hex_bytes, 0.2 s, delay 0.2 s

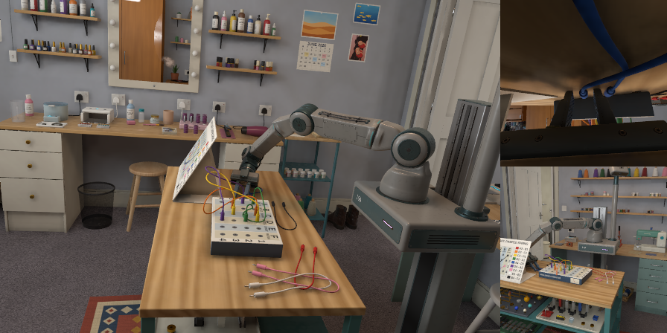R 13 578 1454, -16 57 -80, 98 1 -20, 28. Base. Camera 1393, 3 29 96, 100 -9 0

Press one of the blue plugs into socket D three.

8027FA7FE800800800FF5800800800
